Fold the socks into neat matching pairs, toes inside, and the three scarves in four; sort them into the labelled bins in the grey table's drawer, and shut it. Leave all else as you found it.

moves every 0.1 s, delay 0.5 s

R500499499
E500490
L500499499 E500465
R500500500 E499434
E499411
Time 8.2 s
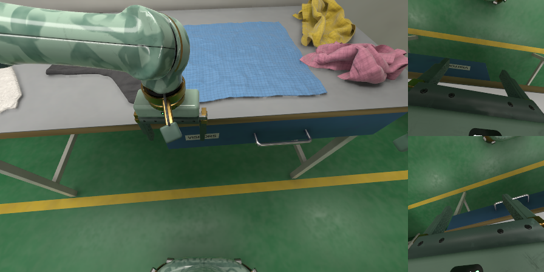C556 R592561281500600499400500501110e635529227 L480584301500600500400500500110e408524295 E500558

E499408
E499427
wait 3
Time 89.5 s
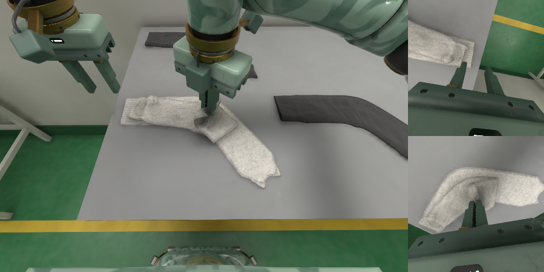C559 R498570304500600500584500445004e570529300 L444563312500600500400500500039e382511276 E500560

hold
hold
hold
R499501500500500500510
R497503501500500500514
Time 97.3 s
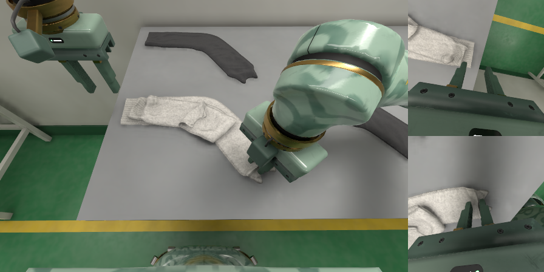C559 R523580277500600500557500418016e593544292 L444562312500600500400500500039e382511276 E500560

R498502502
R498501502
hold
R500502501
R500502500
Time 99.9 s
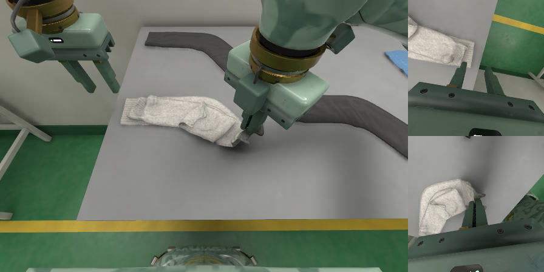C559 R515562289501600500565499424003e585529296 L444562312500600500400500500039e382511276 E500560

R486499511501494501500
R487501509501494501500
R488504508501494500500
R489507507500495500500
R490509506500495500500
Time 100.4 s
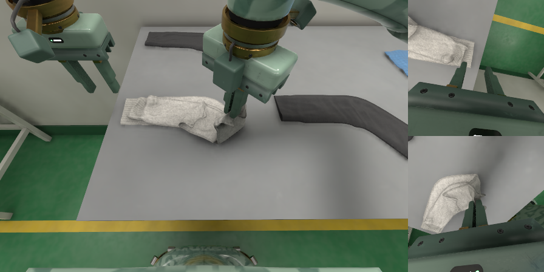C559 R508561297501600499574499433003e578525298 L444562312500600500400500500039e382511276 E500560

R491510506500495501500
R491511505501496501500
R492512504501496500500
R493511503500496500500
R494510502500496500500
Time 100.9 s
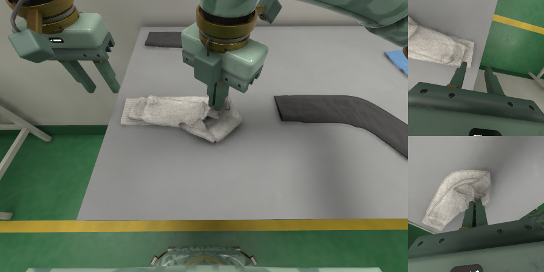C559 R501564302501600500581499442003e572526299 L444562312500600500400500500039e382511276 E500560

R494509501500497500500
R497505500
hold
hold
hold
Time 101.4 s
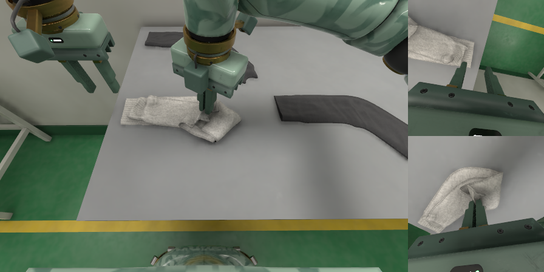C559 R497571304500600500586500448003e569529300 L444562312500600500400500500039e382511276 E500560

R498503501
R496506502
R496506501
R496505501
R498503501
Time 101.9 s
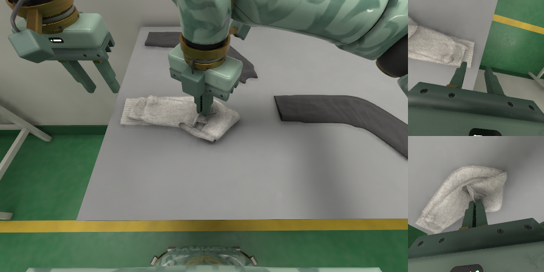C559 R496572305500600500586500449003e568530300 L444562312500600500400500500039e382511276 E500560

hold
hold
hold
R499499500500500500510
R498499500
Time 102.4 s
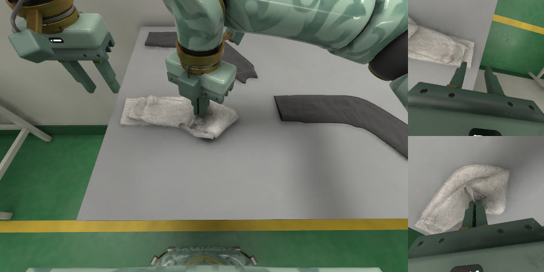C559 R494575306501600500586499449003e566531301 L444562312500600500400500500039e382511276 E500560

R497499501500500500503
R497499501
R497500501501500500507
R497501501
hold
R499500500
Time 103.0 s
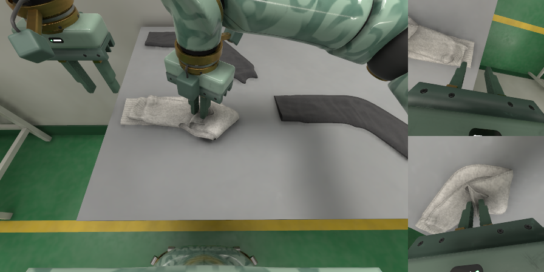C559 R494575306500600500586499449015e566531301 L444562312500600500400500500039e382511276 E500560

R500500500
R500501499
R498501500
R495501502
R494500503
R494500503
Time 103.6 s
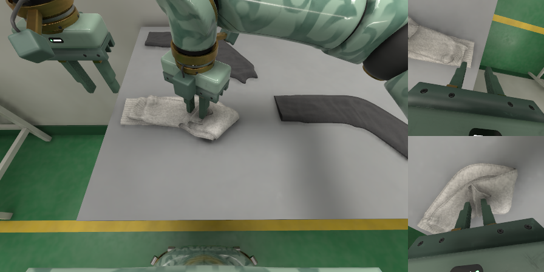C559 R492576307501600500586500449022e564531301 L444562312500600500400500500039e382511276 E500560

R494501503
R493501504
R493500504
R493500503
R493500503
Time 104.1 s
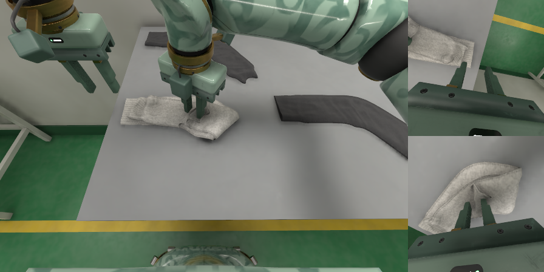C559 R490576308501600500586500449022e562531301 L444562312500600500400500500039e382511276 E500560

R493500503
R495500503
hold
hold
hold
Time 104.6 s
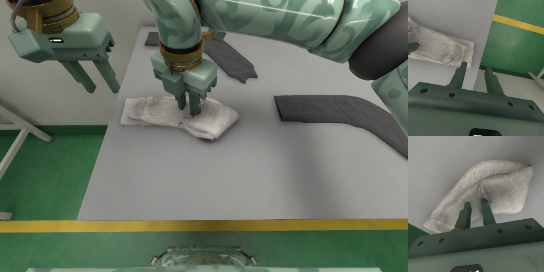C559 R487577310501600500586500449022e558531301 L444562312500600500400500500039e382511276 E500560

R500492499
R500485499
R500481499
R500480499
R501481499
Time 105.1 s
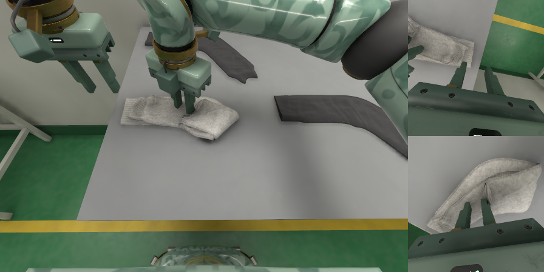C559 R485577311501600500586500449022e557531301 L444562312500600500400500500039e382511276 E500560

R502483500499501501500
R506485500499502501500 L501500499
R511486500500503500505 L502500500
R517486499500503500500 L502500500
R523487500500503500500 L503501499500500500503
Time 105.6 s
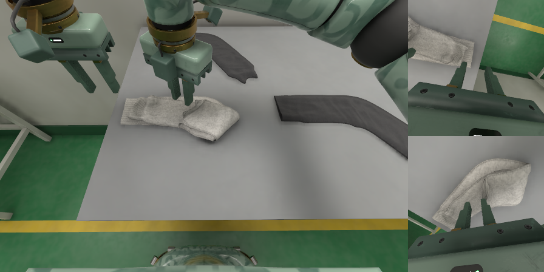C559 R485568311501600501586500449022e556525301 L444562312500600500400500500039e382511276 E500560

R528488501500503500500 L504502499
R531488500500503500504 L504502499
R534489500500503500500 L504503499
R536490501500503499500 L504503499
R536490501500504499500 L505503500
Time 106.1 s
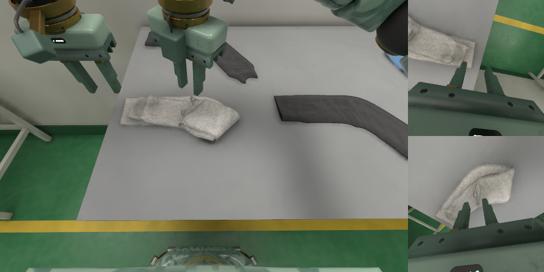C559 R492560311500600500583500445027e563521300 L445563312500600500400500500040e383511276 E500560

R535490501500504500504 L505503500
R533490502500503500500 L505504499
R531491502500503500500 L504504499500500500503
R527491503500505499500 L503505499
R524491504500508499500 L504506499
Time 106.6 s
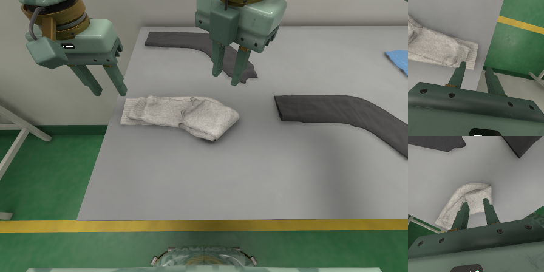C559 R511554312500600500579500439031e581517296 L447565312500600500400500500042e384512278 E500560

R522492507500509500500 L504506499
R521493509499508500500 L504507500
R518494509500508500500 L503508500
R516494510500507500500 L502508499
R515494509500506499500 L502506499
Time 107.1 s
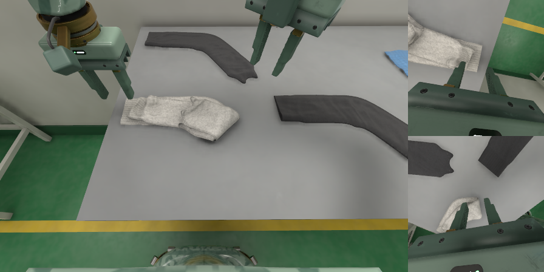C559 R527549314499600500573501432035e594515290 L450568312500600499400500500045e385513280 E500560

R512496507500506499500 L502505499
R507497504 L501503499
hold
hold
hold
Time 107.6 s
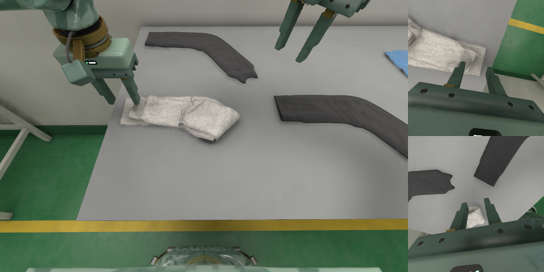C559 R537546320499600500563500422035e599513286 L451572312500600499400500500045e386515281 E500560

L501503500500500497504
L501507500501500493508
L501508500501500491500
L501507500500500492500
L501504499
R500500499 L500501499
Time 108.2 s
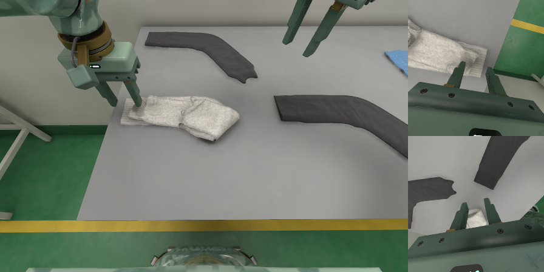C559 R539546321500600500560500420035e600513285 L452573312501600500400501500045e386517281 E500560

hold
hold
hold
L500500500
L500502500
